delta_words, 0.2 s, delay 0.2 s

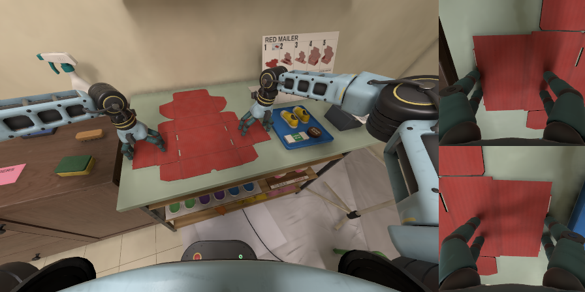R 165 449 453, -7 100 -2, 96 7 29, 102, tips 19 -58 131, 19 60 131, -19 60 131, -19 -58 131. L -260 448 330, 8 100 3, 96 -8 28, 101, tips 19 58 131, 19 -59 131, -19 -59 131, -19 58 131. Base. Head -1 52. Camera 466, 2 79 62, 100 -3 0

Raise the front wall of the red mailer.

R right 12 down 2 near 71 tipleft 1 close 4t500501500i500496501m500495501r500500500 L right 14 down 2 near 70 tipright 1 close 3i500503501m500505501r500500500 B500500500
